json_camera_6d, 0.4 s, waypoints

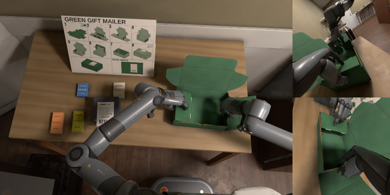R 368 78 1196, 14 45 88, -66 -62 42, 0, tips 16 40 123, 24 51 123, 6 45 64, -14 43 56. L 148 45 1193, 27 37 89, -96 18 21, 24, tips 17 -18 124, 26 -73 125, 6 -44 75, -13 -40 66. Base. Camera 1213, -2 -35 -94
{"right": {"position": [0.368, 0.078, 1.196], "rotation": [-0.737, 0.643, -0.208, -0.662, -0.623, 0.418], "gripper": 0.000, "thumb": [0.016, 0.040, 0.123], "index": [0.024, 0.051, 0.123], "middle": [0.006, 0.045, 0.064], "ring": [-0.014, 0.043, 0.056]}, "left": {"position": [0.148, 0.045, 1.193], "rotation": [0.086, 0.912, -0.401, -0.960, 0.184, 0.211], "gripper": 0.024, "thumb": [0.017, -0.018, 0.124], "index": [0.026, -0.073, 0.125], "middle": [0.006, -0.044, 0.075], "ring": [-0.013, -0.040, 0.066]}, "base": [0.000, 0.000, 0.000]}

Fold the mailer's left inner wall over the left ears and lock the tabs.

{"right": {"position": [0.368, 0.078, 1.198], "rotation": [-0.738, 0.642, -0.208, -0.660, -0.624, 0.418], "gripper": 0.000, "thumb": [0.028, 0.062, 0.114], "index": [0.023, 0.037, 0.116], "middle": [0.006, 0.045, 0.064], "ring": [-0.013, 0.042, 0.056]}, "left": {"position": [0.149, 0.048, 1.207], "rotation": [0.208, 0.918, -0.338, -0.978, 0.187, -0.092], "gripper": 0.012, "thumb": [0.017, -0.026, 0.122], "index": [0.026, -0.067, 0.124], "middle": [0.006, -0.044, 0.074], "ring": [-0.013, -0.040, 0.066]}, "base": [0.000, 0.000, 0.000]}
